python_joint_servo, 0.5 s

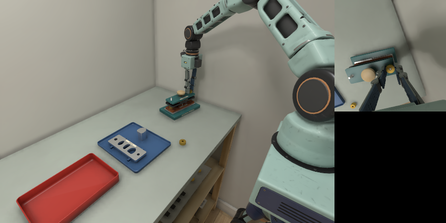R joints 44 54 20 70 -20 60 -12, 550 -333 108, -1 0 -100, -16 -99 1, 27. Torso joints 432. Base. Camera 98 471 514, 51 -68 -52, -80 -61 1
arm.servo_j([0.764, 0.948, 0.356, 1.221, -0.347, 1.040, -0.208])
arm.gripper.move(0.027)
torso.move(0.432)
base.move(0.000, 0.000, 0.000)

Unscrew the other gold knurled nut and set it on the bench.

arm.servo_j([0.778, 0.955, 0.378, 1.214, -0.358, 1.049, -0.305])
arm.gripper.move(0.038)
